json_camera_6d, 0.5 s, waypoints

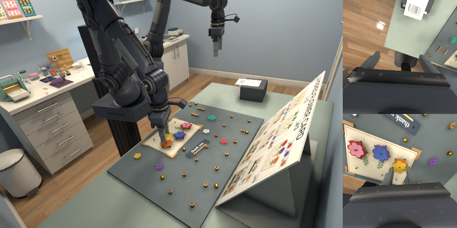R -25 81 744, 13 84 53, -22 55 -81, 35. L 246 -336 1024, 13 84 53, -36 54 -76, 110. Base. Camera 522, -13 -84 -53
{"right": {"position": [-0.025, 0.081, 0.744], "rotation": [0.967, 0.011, -0.254, -0.219, 0.547, -0.808], "gripper": 0.035}, "left": {"position": [0.246, -0.336, 1.024], "rotation": [0.924, 0.097, -0.369, -0.361, 0.538, -0.762], "gripper": 0.110}, "base": [0.000, 0.000, 0.000]}

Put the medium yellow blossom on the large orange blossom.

{"right": {"position": [-0.032, 0.087, 0.748], "rotation": [0.969, 0.009, -0.248, -0.213, 0.546, -0.810], "gripper": 0.034}, "left": {"position": [0.246, -0.336, 1.024], "rotation": [0.924, 0.096, -0.370, -0.360, 0.538, -0.762], "gripper": 0.110}, "base": [0.000, 0.000, 0.000]}
